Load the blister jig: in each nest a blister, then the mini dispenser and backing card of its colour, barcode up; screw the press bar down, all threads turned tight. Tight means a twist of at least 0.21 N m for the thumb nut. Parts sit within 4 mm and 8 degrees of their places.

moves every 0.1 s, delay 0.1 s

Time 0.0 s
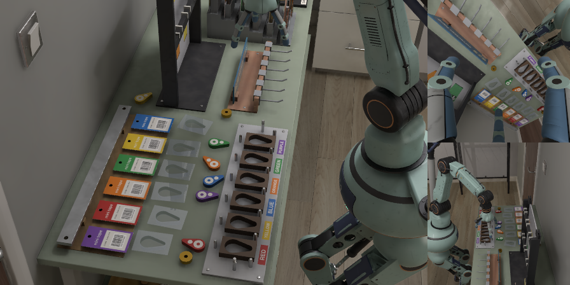C543 R530760636500600499506499400142t500418647i571541647m429541647e581667572

hold
B501502496
B502509485
B504517471
B507524459
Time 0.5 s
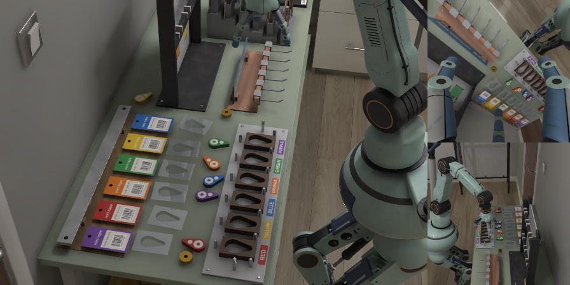C543 R533760636500600499501499400142t500418647i571541647m429541647e581667570

B509529452
B509530449
B508529452
B507525458
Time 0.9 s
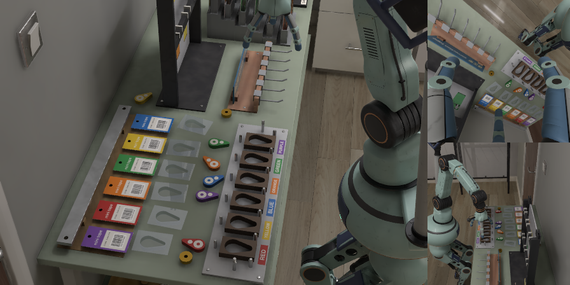C543 R542760632500600499487499401142t500418647i571541647m429541647e580667560

B505518468
B503510482
hold
hold
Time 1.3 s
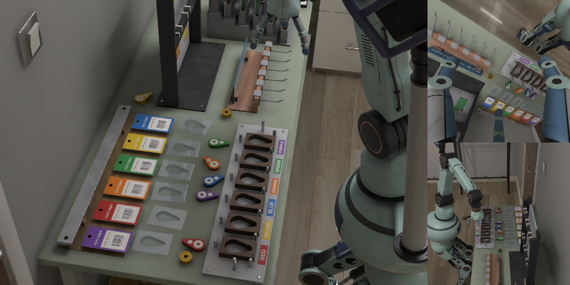C543 R546760630500600500480500402142t500418647i571541647m429541647e579667555

hold
hold
hold
hold
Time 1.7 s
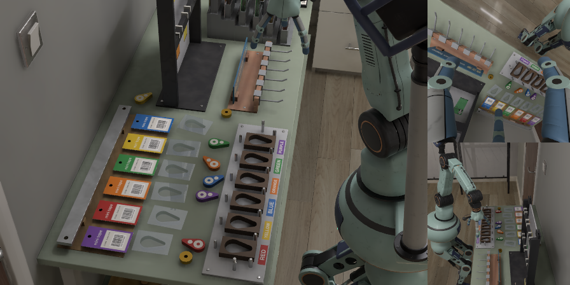C543 R546760630500600499481499402142t500418647i571541647m429541647e579667556

hold
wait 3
R495504499500501500500t500512500i490494500m510494500
R488510497500503500500
R478518494500511500500t500510499i491495499m509495499
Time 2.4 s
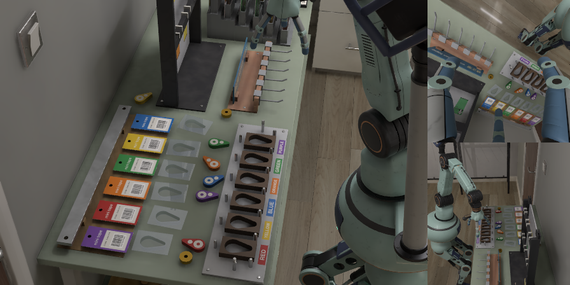C543 R544761630500600500479500402134t500425647i565537647m435537647e578667556

R469526491500520500500t500507499i491495499m509495499
R462531490500527500500t500506500i490495500m510495500
R459533489500532500500t500506500i490494500m510494500
R458533489500535501500t500506500i490494500m510494500
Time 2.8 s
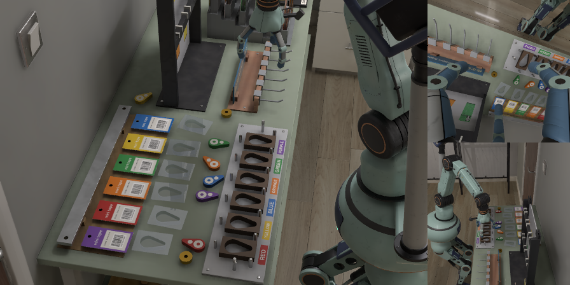C543 R533771627501600499455500411112t500435646i555532647m445532647e573670560

R459534489500536501500t500507500i496497500m504497500
R459534488500536501500t500508500i496498500m504498500
R458535488500536501500t500508500
R458534489500535501500t500504500i488493499m512493499
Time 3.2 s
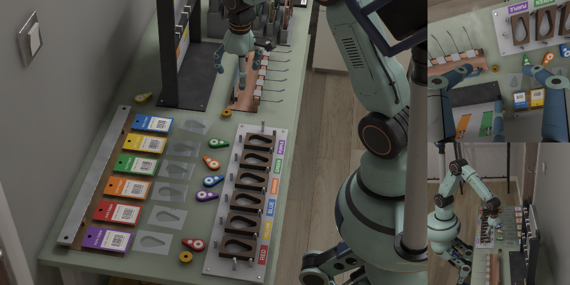C543 R514786622501600499416500446094t500443647i547527647m453527647e562676566

R459536489500536501500t500501500i499499500m501499500
R465540490500536501500t500499500i499500500m501500500
R472543493500533501500t500502500i504503500m496503500
R481542495500525500500
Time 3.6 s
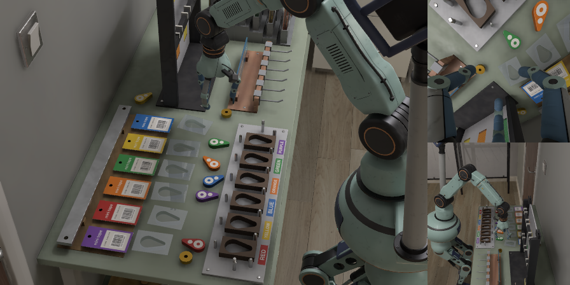C543 R497802617501600499400501496084t500447647i542524646m458524646e549687570

R489537498500516500500i502501500m498501500
R496527499500508501500
R499515500
R501507500
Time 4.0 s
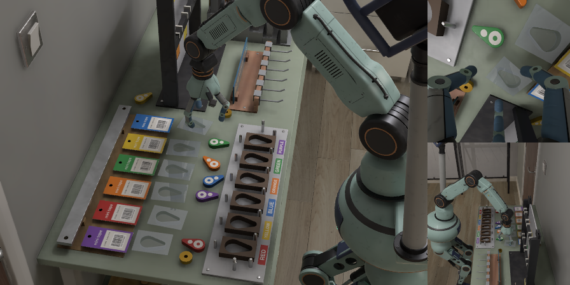C543 R492818615501600499403501523086t500449647i544526646m456526646e541696574

hold
hold
hold
hold
R498506500
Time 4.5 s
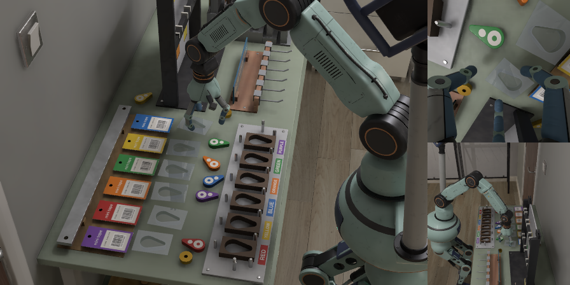C543 R492819615500600499403500523086t500449647i544526646m456526646e540697575

R496513499501499500500
R496515499
R498512500
R500506500
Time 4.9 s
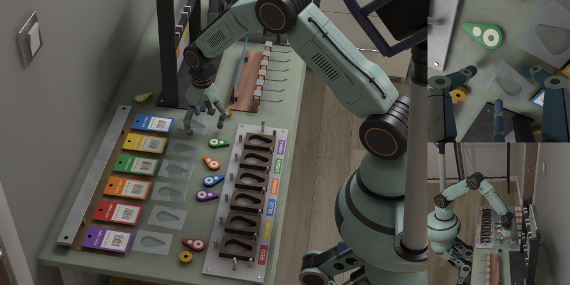C543 R491824615500600500402500522086t500449647i544526646m456526646e538700575

hold
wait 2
Rt500505500i496497500m504497500
hold
Rt500505500i496497500m504497500
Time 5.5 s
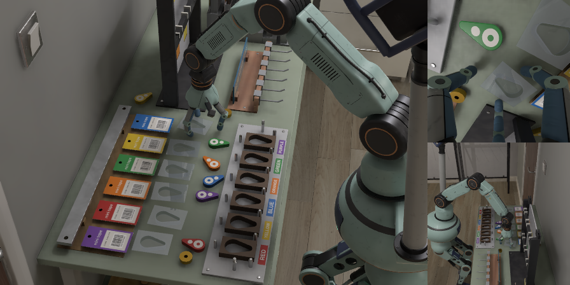C543 R491825615500600500402500522085t500450647i543525646m457525646e538700576

Rt500501500i498499500m502499500
Rt500501500
Rt500501500i498499500m502499500
hold
hold
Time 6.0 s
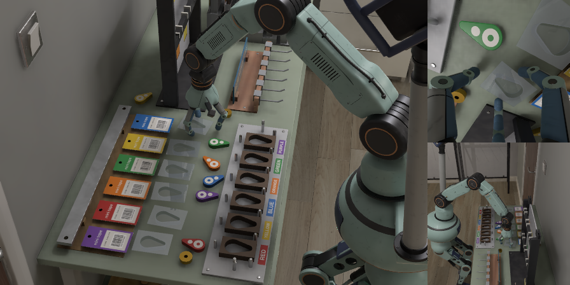C543 R491825615500600500402500522077t500454647i540523646m460523646e538700576

hold
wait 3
R500497500
R500490500
R505480498
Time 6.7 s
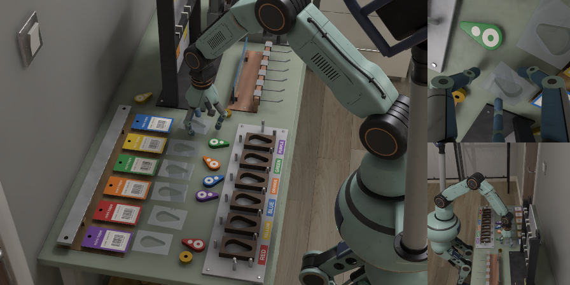C543 R491823615500600500402500522076t500455647i540522647m460522647e539699575

R514470494500499500500
R527471489500497500500
R541480483500494500500
R549491480499493500500
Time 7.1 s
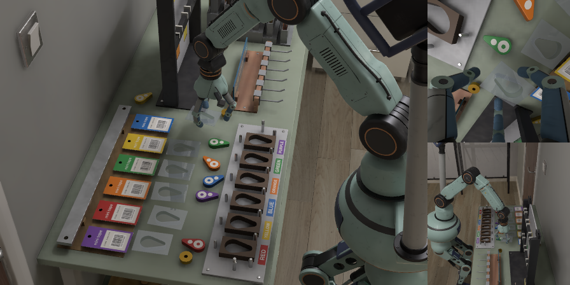C543 R499813612500600500402500519076t500455647i540522647m460522647e545691571

R552497479499493499500
R552500479500494499500
R552501479500494499500
R549502480499494499500
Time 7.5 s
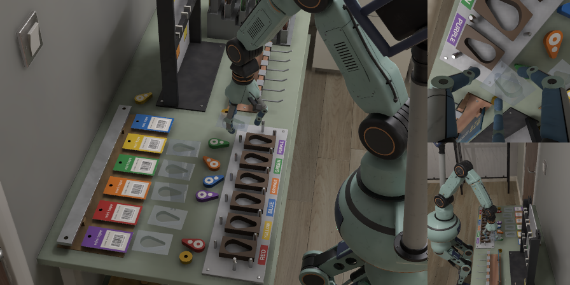C543 R524812601500600500400500508076t500455647i540522647m460522647e558678564

R542503483499495499500
R531505488500497499500
R516508493
R506507497
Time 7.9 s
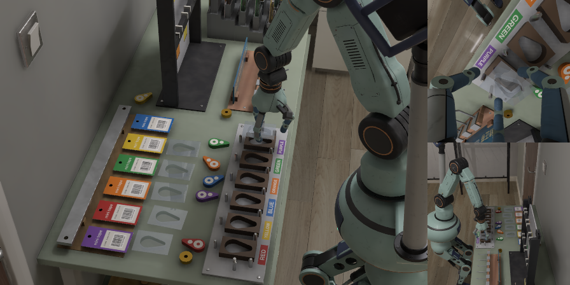C543 R537813596500600500400500503076t500455647i540522647m460522647e563674562

hold
hold
hold
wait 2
R498506501500500501500
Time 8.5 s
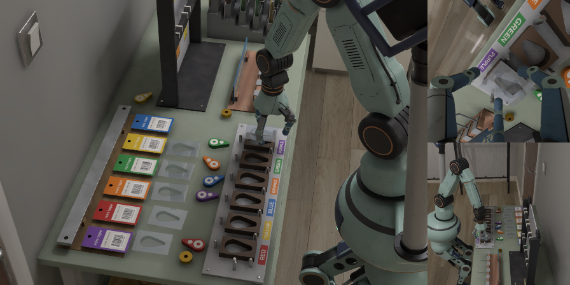C543 R538815596501600500400501503076t500455647i540522647m460522647e562675563

R498511501
R498512501501500501500
R499511500
R500510500
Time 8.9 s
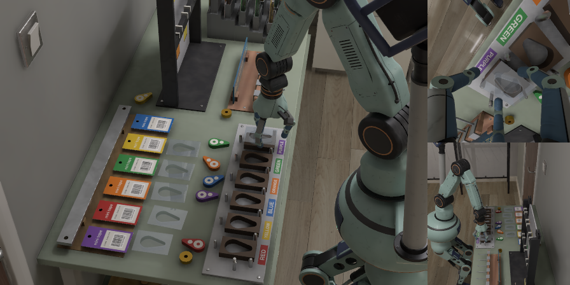C543 R537818596499600500400499503076t500455647i540522647m460522647e560677565

R500509500
R500506500t500501500i498500500m502500500
hold
Rt500501500i498499500m501499500
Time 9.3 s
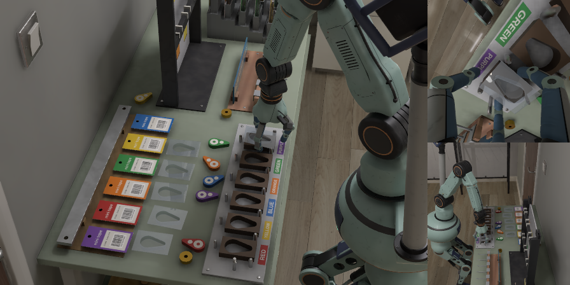C543 R537822596499600501400499503074t500455647i539522647m461522647e558679567

Rt500501500m501499500
Rt500498500i502501500m498501500
Rt500494500i506503500m494504500
Rt500494500
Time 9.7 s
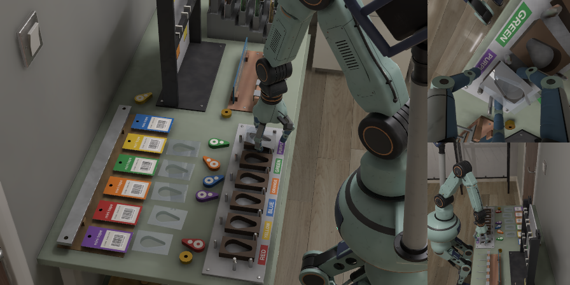C543 R537822596499600501400499503073t500455647i538522647m462522647e558679567

hold
R500499500
R499495500
R498490500
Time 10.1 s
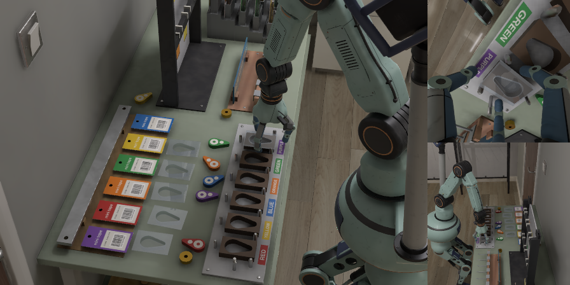C543 R537822596499600501400499503085t500450647i544525647m456525647e558679567

R485489498499501500500
R468491496499502500500
R455495496500502500500
R447498495500503500500
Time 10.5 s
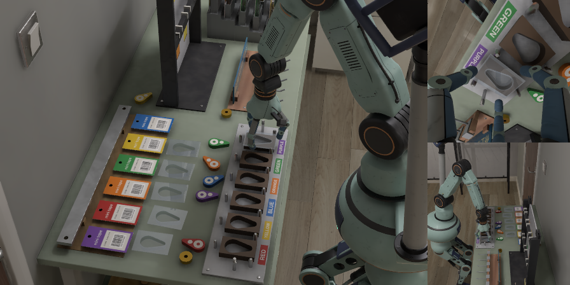C543 R531818595499600500400499504085t500450647i544525647m456525647e558678564

R445500494500504500500
R444500494499504500500
R444500494499504500500
R445501494500504500500
